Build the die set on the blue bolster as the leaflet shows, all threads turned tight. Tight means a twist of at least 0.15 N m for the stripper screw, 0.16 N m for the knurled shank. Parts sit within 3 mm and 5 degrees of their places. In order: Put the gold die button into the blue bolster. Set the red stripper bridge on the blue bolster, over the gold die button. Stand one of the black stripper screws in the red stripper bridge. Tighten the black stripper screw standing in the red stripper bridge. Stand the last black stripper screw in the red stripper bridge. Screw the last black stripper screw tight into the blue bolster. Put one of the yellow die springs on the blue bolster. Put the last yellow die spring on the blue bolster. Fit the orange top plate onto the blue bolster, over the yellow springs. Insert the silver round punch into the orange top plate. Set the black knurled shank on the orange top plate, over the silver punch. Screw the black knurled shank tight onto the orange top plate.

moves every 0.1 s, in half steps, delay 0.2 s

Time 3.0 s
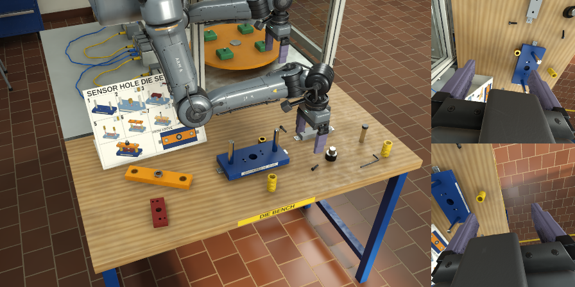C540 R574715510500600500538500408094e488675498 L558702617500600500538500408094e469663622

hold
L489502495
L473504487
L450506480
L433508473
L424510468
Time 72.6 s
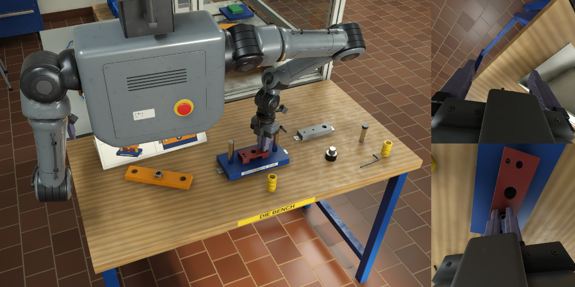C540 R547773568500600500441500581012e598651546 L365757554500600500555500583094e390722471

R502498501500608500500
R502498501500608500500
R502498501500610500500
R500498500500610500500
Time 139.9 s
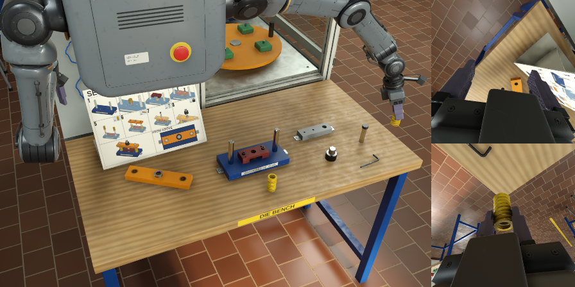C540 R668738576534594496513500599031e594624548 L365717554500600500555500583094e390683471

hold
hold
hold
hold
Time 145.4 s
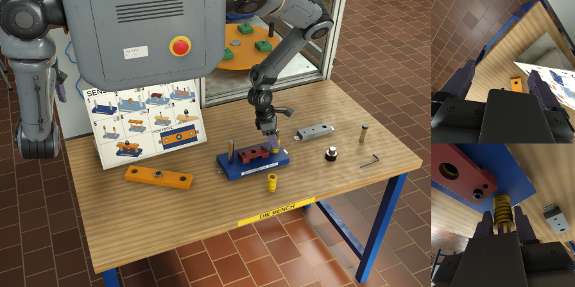C540 R560769573534594497513499599039e577640561 L365716554500600500555500583094e390682471

R501408498
R497402491499500504500
R494410477500500508509
R491448443502500513500
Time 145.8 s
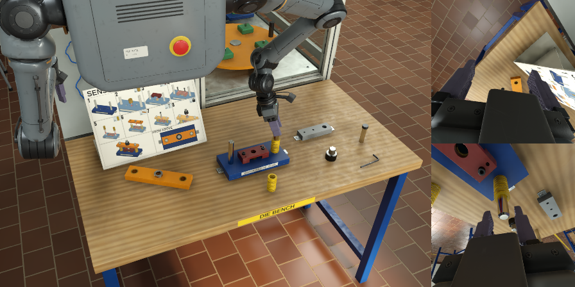C540 R560750572533594497513499599039e586628558 L365716554500600500555500583094e390682471

R485492414503500518500
R483524400500500521500
R483542405502500521500
R485550407502500521500
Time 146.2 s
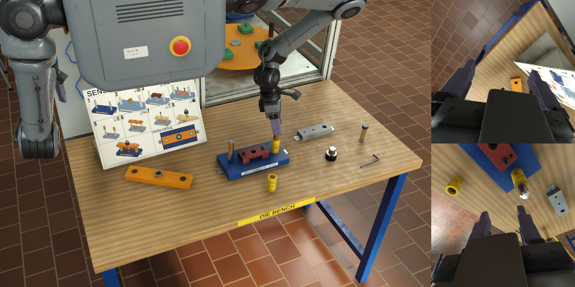C540 R557746556521598498513499599048e594620550 L365717554500600500555500583094e390682471

R484554409502500521500
R486556416502500521500e497524489
R488556425502500520500
R491550453503500511500
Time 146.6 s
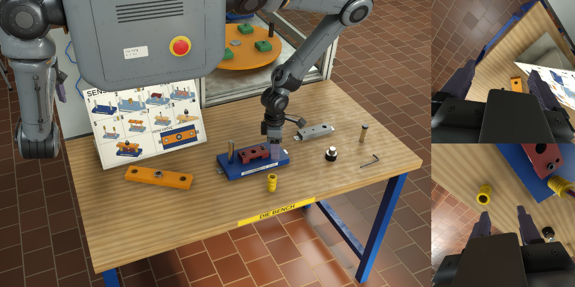C540 R554757536505600499513500599048e595624545 L365716554500600500555500583094e390682471

R494542477
R497524495
hold
hold
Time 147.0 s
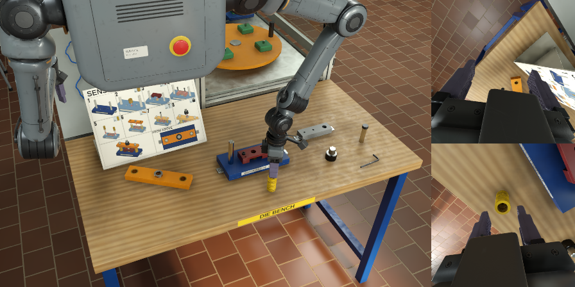C540 R552766529500600500513500599048e592631545 L365716554500600500555500583094e390682471

hold
R497522501
R497544503
R496548501499500502500
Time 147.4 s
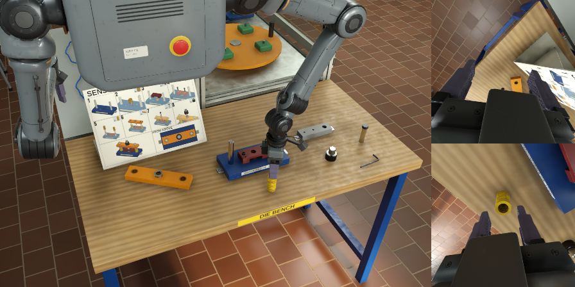C540 R553768529500600500513500599048e591633545 L365717554500600500555500583094e390682471

R500542500
R502524501
hold
R500500500
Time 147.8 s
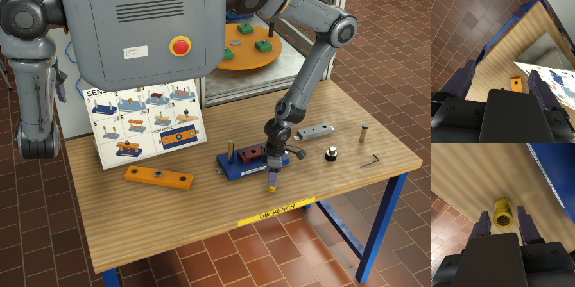C540 R552777530500600500513500599048e588639545 L365716554500600500555500583094e390682471

R500500500500500500460
R500500500500500500460
R500500500500500500460
R500500500500500500460
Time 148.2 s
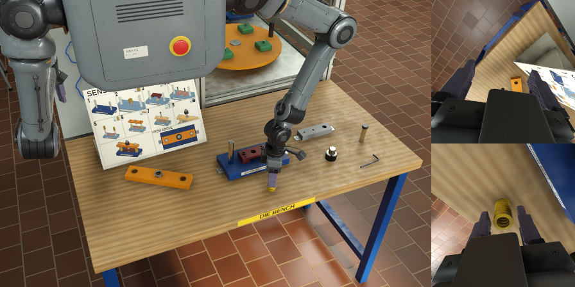C540 R552777530500600500513500599042e588639545 L365716554500600500555500583094e390682471

R498500499500500500469
hold
hold
R500500500
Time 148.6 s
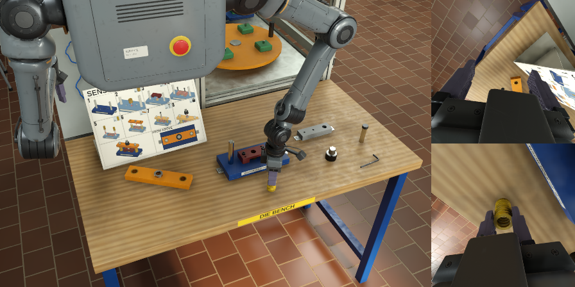C540 R552777530500600500513500599031e588640545 L365716554500600500555500583094e390682471

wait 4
R499476502
R497452503
R488432513
R470418522
R454418532
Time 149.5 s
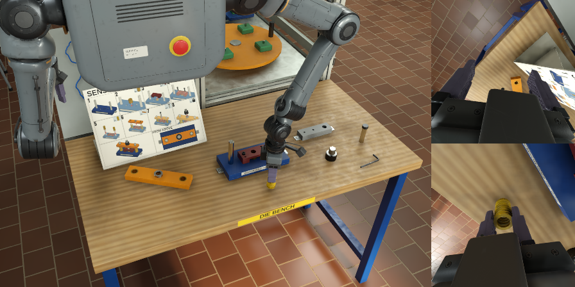C540 R552770530500600500514500599031e591632545 L365717554500600500555500583094e390682471

R443426541
R435434547
R432442550e487494529
R430448551
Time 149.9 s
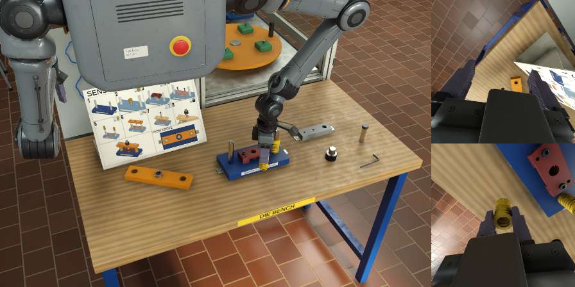C540 R541752538500600500513500599031e594624547 L365717554500600500555500583094e390682471

R427450555
R428456551
R435466549
R456492533
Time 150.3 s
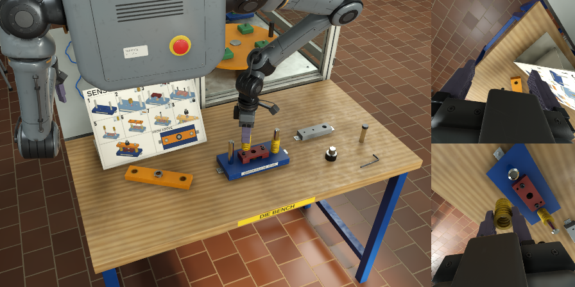C540 R525740550499600500513500599031e588627555 L365717554500600500555500583094e390682471

R478516516
R492518504
hold
hold
